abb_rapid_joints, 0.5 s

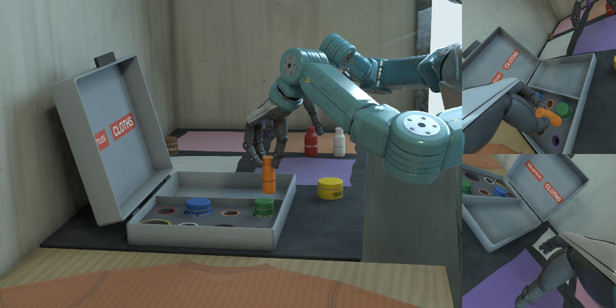R joints 72 66 -43 132 -120 91 -125, 494 -279 124, 0 0 -100, 100 0 0, 96, tips 15 -12 123, 21 106 124, 4 106 125. L joints 95 32 -63 96 73 -78 17, 591 82 153, -1 0 -100, -73 69 1, 15, tips 15 -29 124, 21 -60 125, 4 -58 125. Torso joints 178. Base. Camera 691 1489 540, -2 -97 -25, -100 3 -3
T_ROB_R: MoveAbsJ [72.0,66.0,-42.5,132.4,-120.0,91.1,-125.0], vmax, fine, tool0;
T_ROB_R: g_MoveTo 96.0;
T_ROB_R: Set_thumb [15.0,-12.0,123.1];
T_ROB_R: Set_index [21.2,105.6,124.3];
T_ROB_R: Set_middle [4.0,106.3,125.3];
T_ROB_L: MoveAbsJ [95.4,31.6,-63.1,96.1,73.3,-77.7,17.2], vmax, fine, tool0;
T_ROB_L: g_MoveTo 15.3;
T_ROB_L: Set_thumb [15.1,-29.0,124.0];
T_ROB_L: Set_index [21.2,-60.2,124.5];
T_ROB_L: Set_middle [3.6,-58.3,125.3];
Set_torso [178.4];
Set_base [0.0,0.0,0.0];

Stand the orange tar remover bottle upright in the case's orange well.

T_ROB_R: MoveAbsJ [71.9,66.0,-42.5,132.4,-120.0,91.0,-125.0], vmax, fine, tool0;
T_ROB_L: MoveAbsJ [97.3,15.7,-65.1,70.0,70.4,-72.2,7.0], vmax, fine, tool0;
T_ROB_L: g_MoveTo 0.0;
T_ROB_L: Set_thumb [15.1,-38.9,122.0];
T_ROB_L: Set_index [20.8,-54.2,122.8];
T_ROB_L: Set_middle [4.6,-54.3,123.2];
